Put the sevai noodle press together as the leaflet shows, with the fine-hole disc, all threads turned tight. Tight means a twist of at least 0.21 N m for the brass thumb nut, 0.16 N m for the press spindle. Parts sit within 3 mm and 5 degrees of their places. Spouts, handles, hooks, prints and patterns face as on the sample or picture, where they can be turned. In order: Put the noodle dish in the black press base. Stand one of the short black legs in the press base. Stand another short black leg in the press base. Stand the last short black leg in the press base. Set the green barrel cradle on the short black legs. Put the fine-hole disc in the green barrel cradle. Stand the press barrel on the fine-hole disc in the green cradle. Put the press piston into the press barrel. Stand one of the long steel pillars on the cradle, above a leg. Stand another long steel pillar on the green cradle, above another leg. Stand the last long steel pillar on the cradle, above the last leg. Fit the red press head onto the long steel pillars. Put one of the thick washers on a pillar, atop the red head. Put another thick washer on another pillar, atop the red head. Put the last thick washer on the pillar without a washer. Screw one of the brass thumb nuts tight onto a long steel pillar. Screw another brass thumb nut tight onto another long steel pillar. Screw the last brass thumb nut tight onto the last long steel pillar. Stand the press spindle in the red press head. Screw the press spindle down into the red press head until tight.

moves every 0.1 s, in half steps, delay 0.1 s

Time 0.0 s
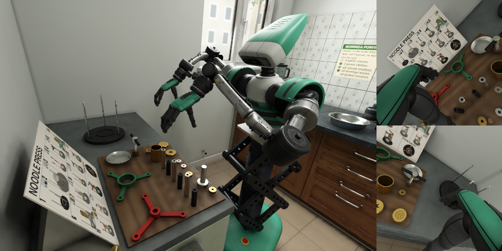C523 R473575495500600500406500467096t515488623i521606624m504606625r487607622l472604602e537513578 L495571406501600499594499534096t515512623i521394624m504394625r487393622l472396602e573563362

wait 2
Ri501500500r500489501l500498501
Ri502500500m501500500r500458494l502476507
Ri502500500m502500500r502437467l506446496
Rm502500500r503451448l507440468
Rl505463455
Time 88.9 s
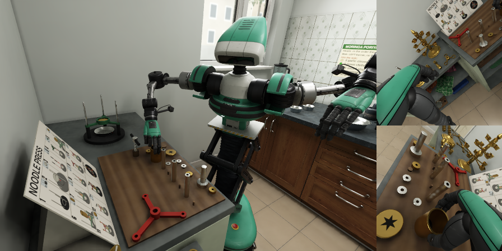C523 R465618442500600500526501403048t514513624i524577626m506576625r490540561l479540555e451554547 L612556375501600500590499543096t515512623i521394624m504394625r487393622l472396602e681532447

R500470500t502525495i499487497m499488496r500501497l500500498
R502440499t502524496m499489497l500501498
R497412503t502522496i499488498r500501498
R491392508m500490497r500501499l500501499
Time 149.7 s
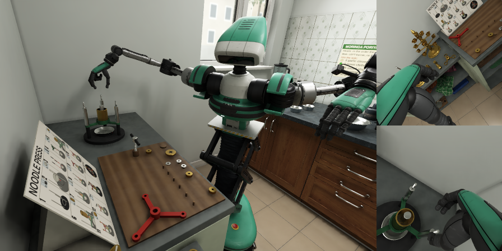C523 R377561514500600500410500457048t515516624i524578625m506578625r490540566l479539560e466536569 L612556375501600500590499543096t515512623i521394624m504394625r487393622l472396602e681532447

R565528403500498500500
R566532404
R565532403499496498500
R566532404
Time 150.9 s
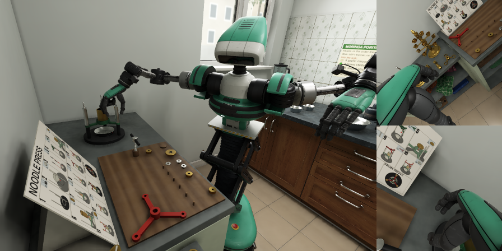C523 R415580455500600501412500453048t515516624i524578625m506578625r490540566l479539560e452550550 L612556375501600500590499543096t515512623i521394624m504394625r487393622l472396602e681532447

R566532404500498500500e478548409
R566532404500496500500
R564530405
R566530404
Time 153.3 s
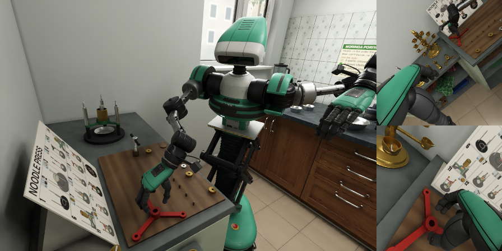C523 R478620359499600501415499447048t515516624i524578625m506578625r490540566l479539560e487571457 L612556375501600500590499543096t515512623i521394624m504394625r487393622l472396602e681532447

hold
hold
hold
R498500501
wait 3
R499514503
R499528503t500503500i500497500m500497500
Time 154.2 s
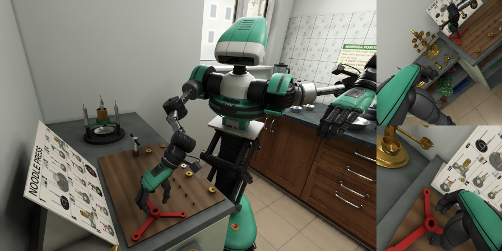C523 R477621360499600501415499447048t515516624i524578625m506578625r490540566l479539560e487571458 L612556375501600500590499543096t515512623i521394624m504394625r487393622l472396602e681532447

R499536503t500508500i500492500m500492500
R500530500t500512500i500488500m500488500e504504500
R500520500t500511500i500489500m500489500e500498500
R502506499t500501500i500499500m500499500
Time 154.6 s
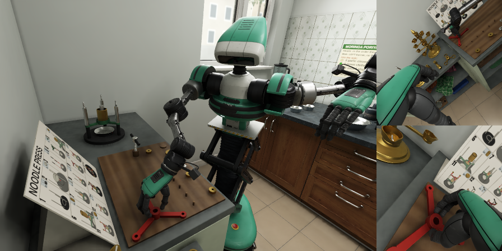C523 R477627360499600501415500447029t515524624i524568626m506569625r490540566l479539560e488573458 L612556375501600500590499543096t515512623i521394624m504394625r487393622l472396602e681532447

Rt501506499i499498499m500498499r500500498l500500499
Rt502515496i499494498m500495497r500500497l500500497
Rt502518495i499491498m500492497
R500500500i499492498r500500497l501500497
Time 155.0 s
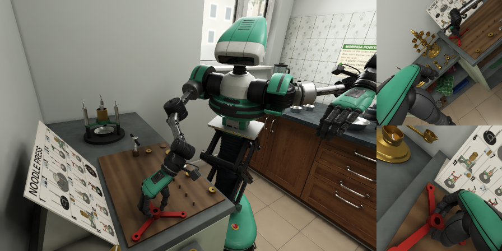C523 R477627360499600501415499447026t515526624i524567625m506568625r490540563l479539557e488572458 L612556375501600500590499543096t515512623i521394624m504394625r487393622l472396602e681532447

Rt501518495i499490498m500490497r500500497
R500496500l501501498
R500490500r500500497l500500498
R500472500
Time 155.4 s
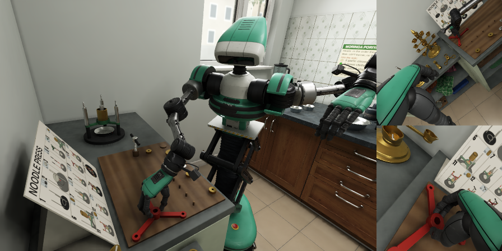C523 R477627360499600501415500447026t515526624i524567625m506567625r491540561l479540555e488572458 L612556375501600500590499543096t515512623i521394624m504394625r487393622l472396602e681532447

R500446500r499500497l500500498
R493424509
R480412528
R461416552500502500500i498491497r500501499l500501499
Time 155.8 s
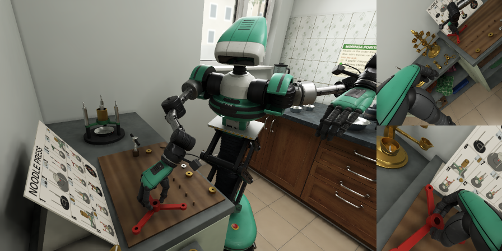C523 R476615362499600501415499447026t515526624i524566626m507567625r490540558l479540553e483569459 L612556375501600500590499543096t515512623i521394624m504394625r487393622l472396602e681532447

R448428572e420492556
R438444588500504500500e414496569
R434450594500504500500t502519495r500501499l500501499e419498576
R434458594502504499500e430500580
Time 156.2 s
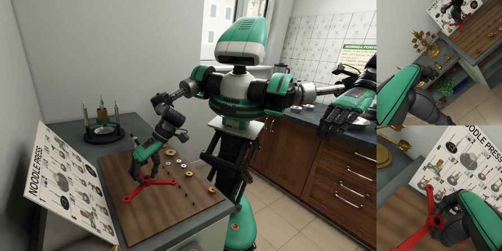C523 R467604375499600500414499448026t515526624i524567625m507567625r490541557l478541552e471568468 L612556375501600500590499543096t515512623i521394624m504394625r487393622l472396602e681532447

R434460594502504499500e437496581
R432460595502504499500r500502499e443492585
R433460596502504499500e448490588
R432460595500504500500e455488589
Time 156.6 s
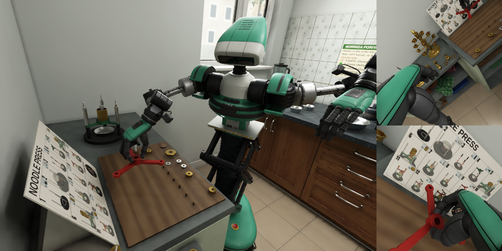C523 R452595396499600500413500451026t515526624i524567625m507567625r490543556l478541551e455567489 L612556375501600500590499543096t515512623i521394624m504394625r487393622l472396602e681532447

R433462596500504500500e463486590
R432460595500504500500e467482590
R434458594503504501500e473478590
R434462594503504501500e480478589
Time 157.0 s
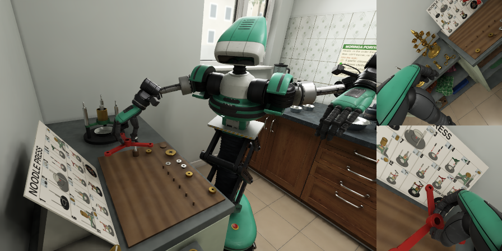C523 R440589413499600500412499453026t515526624i524567625m507567625r490543556l478541551e450565503 L612556375501600500590499543096t515512623i521394624m504394625r487393622l472396602e681532447

R434458594500504500500e487474591
R434460594500504500500e492472593
R434458594500504500500e498468592
R434460594502504499500
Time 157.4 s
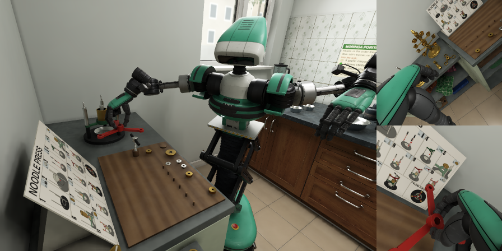C523 R426581434499600500410499456026t515526624i524567625m507567625r490543556l478541551e447559526 L612556375501600500590499543096t515512623i521394624m504394625r487393622l472396602e681532447

R434460594502504499500
R434460594501504502500
R434458594501504502500
R435460593500504500500
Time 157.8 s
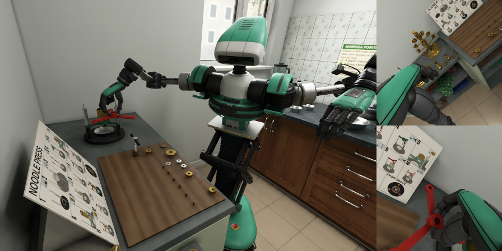C523 R412573453499600500409499458026t515526624i524567625m507567625r490543556l478541551e450552543 L612556375501600500590499543096t515512623i521394624m504394625r487393622l472396602e681532447

R435460593500506500500
R434460594
R434458594501504502500
R434460594501504502500
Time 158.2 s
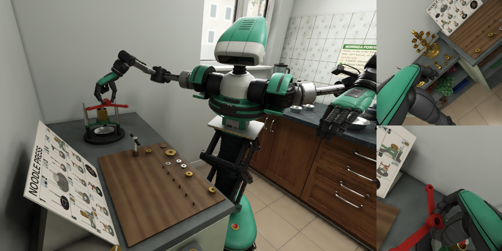C523 R399566472499600500408499461026t515526624i524567625m507567625r490543556l478541551e455545555 L612556375501600500590499543096t515512623i521394624m504394625r487393622l472396602e681532447

R435460593500504500500
R434462594500504500500
R434462594501504502500
R437472590501504502500
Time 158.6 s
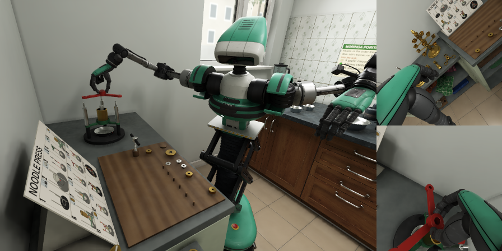C523 R386559491499600500407499463026t515526624i524567625m507567625r490543556l478541551e459541561 L612556375501600500590499543096t515512623i521394624m504394625r487393622l472396602e681532447

R443486581501504502500
R460508559e510496513
R480528530500502500500e510498513
R496530506e509500511
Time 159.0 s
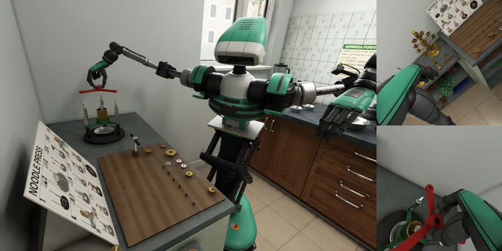C523 R378560504499600500406499465026t515526624i524567625m506567625r490543556l478541551e461540564 L611556375501600500590499543096t515512623i521394624m504394625r487393622l472396602e681532447

R502516499
hold
R502496499
hold
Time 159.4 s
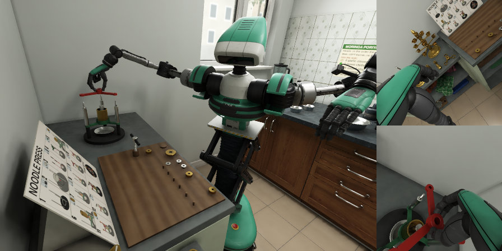C523 R378562503499600500406499465026t515526624i524567625m506567625r490543556l478541551e462540565 L612556375501600500590499543096t515512623i521394624m504394625r487393622l472396602e681532447

hold
hold
hold
R504494498
hold
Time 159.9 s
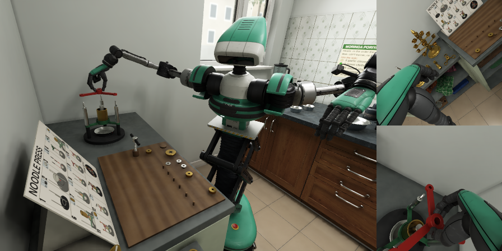C523 R378562503499600500406499465026t515526624i524567625m506567625r490543556l478541551e462540565 L612556375501600500590499543096t515512623i521394624m504394625r487393622l472396602e681532447

hold
hold
R500512500502504499500
R500528500501506497500
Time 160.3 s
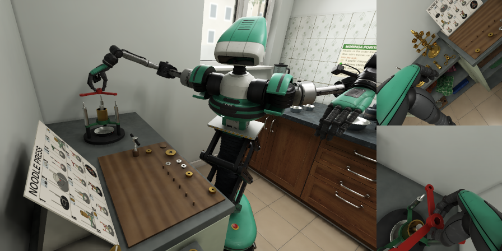C523 R378562503499600500406499465026t515526624i524567625m506567625r490543556l478541551e462540565 L612556375501600500590499543096t515512623i521394624m504394625r487393622l472396602e681532447

R500534500
R503526501
R503514501
R503508501
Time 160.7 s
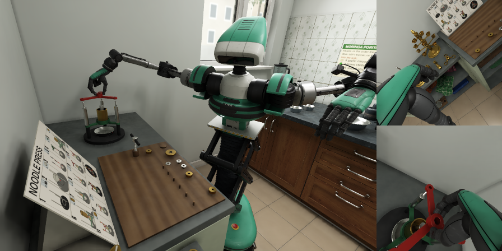C523 R378569503500600501405500468026t515526624i524567625m506567625r490543556l478541551e463539566 L611556375501600500590499543096t515512623i521394624m504394625r487393622l472396602e681532447

R500504500
R500504500
R500506500t503519494
R502508499
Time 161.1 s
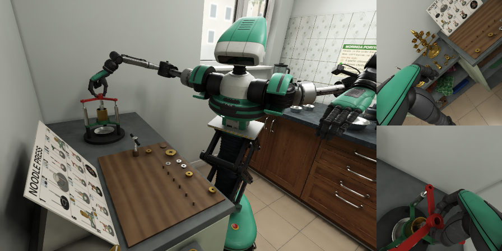C523 R378571503500600501405500468026t515526624i524567625m506567625r490543556l478541551e463539566 L612556375501600500590499543096t515512623i521394624m504394625r487393622l472396602e681532447

hold
hold
hold
R503508501
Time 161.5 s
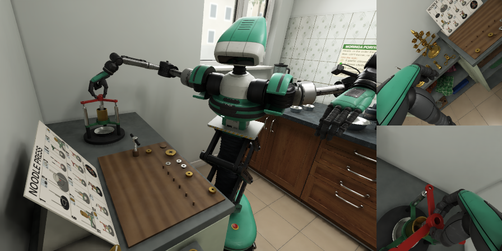C523 R378572503500600501405500468026t516526624i524567625m507567625r490543556l478541551e463539566 L612556375501600500590499543096t515512623i521394624m504394625r487393622l472396602e681532447

R503522501
R502528499
R500526500t502514496i499493498m499493497
R500516500t500505499i500498499m500497499
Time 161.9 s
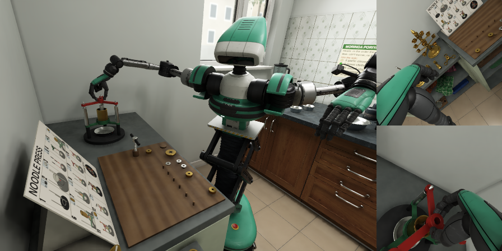C523 R378576503500600501405500468026t516527624i524567625m506567625r490543556l478541551e464539567 L612556375501600500590499543096t515512623i521394624m504394625r487393622l472396602e681532447

R503508501t500499500i500501500m500501500
R502500499t500499500i500501500
Rt500499500i500502500m500502500
Rt500498500i500502500m500502500
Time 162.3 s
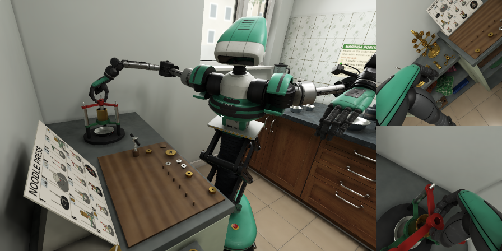C523 R378578503499600501405500468030t515524624i524568625m506569625r490543556l478541551e464539567 L612556375501600500590499543096t515512623i521394624m504394625r487393622l472396602e681532447

Rt500495500i500505500m500506500r500499501l500499501
Rt500494500i500506500r500499502l501498503
Rt500496500r500498506l501498505
Rr500499504
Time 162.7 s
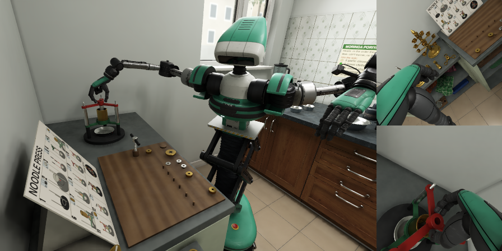C523 R378578503499600501405500468040t515519624i524574625m506575625r490542557l478540553e464539567 L612556375501600500590499543096t515512623i521394624m504394625r487393622l472396602e681532447

Rr500499507
R499500503l500500502
Rr500499503
Rr500500502l500500502
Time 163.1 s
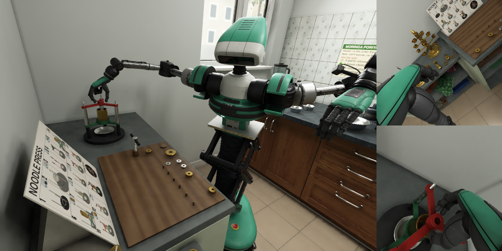C523 R378578504499600501405500468042t515519624i524575625m506575625r490540565l479539557e464539567 L612556375501600500590499543096t515512623i521394624m504394625r487393622l472396602e681532447

hold
Rl500500502
R500490500
R500476500
R502456499
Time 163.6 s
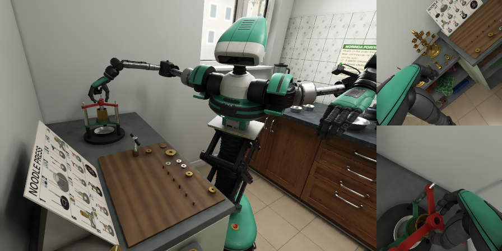C523 R378578504500600501405500468042t515519624i524575625m506575625r490540566l478539559e464539567 L612556375501600500590499543096t515512623i521394624m504394625r487393622l472396602e681532447

R502440499502500499500
R500436500
R500448500
R500468500
